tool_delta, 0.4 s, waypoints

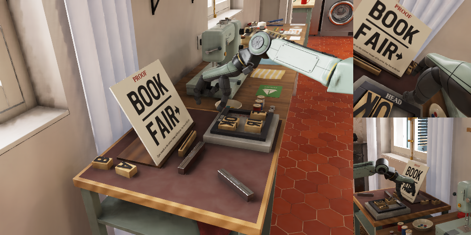R 88 409 926, -19 98 4, -88 -19 43, 37, tips 20 17 148, 19 95 150, 8 53 89, -13 48 79. Base. Camera 484, -3 44 90, 100 6 0

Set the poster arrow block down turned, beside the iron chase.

R472553522485485496499t500500500i500500500m500500500r500500499 B500500500
